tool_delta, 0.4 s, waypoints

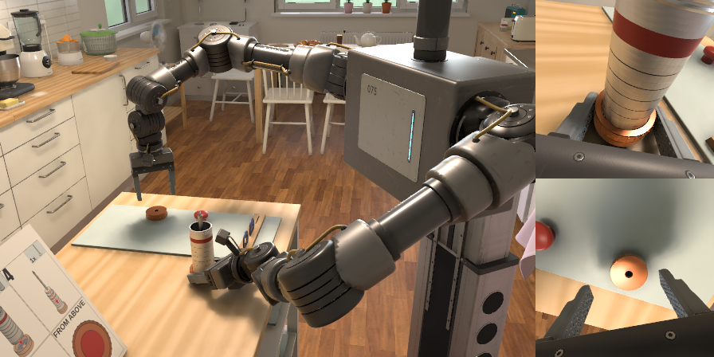R -326 611 1284, 1 100 0, -93 1 -36, 82. L -164 680 1001, -71 42 56, 62 0 79, 65. Base. Camera 696, -1 41 91, 100 2 0

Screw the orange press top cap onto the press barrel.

R493505560499500496500 L500500499500500500490 B500500500
